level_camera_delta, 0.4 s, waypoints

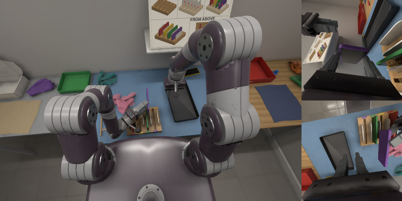R 114 611 389, 1 100 0, -99 1 -12, 24. L -31 693 362, 72 2 69, -8 100 5, 70. Base. Head -3 60. Camera 1665, 0 87 50, 100 0 0

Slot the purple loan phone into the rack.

R435513514502500501500 L529505498495494491486 B500500500 E500499
